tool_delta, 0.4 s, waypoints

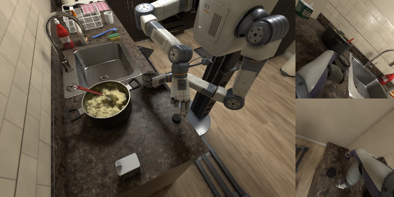R 139 517 359, 0 100 0, 4 0 -100, 84, tips 15 -2 124, 23 96 125, 6 96 125, -10 40 66, -21 39 59. L -39 588 631, -85 13 50, 51 5 86, 0, tips 16 -39 120, 21 -52 122, 4 -46 121, -12 -48 121, -27 -63 109. Camera 648, -2 79 61, 100 2 0

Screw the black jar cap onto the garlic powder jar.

R500500558499500490499i501500500m500500500r500500501l500500501 L499500500500500500500t503474488i499513495m500501499r500502499l500502500
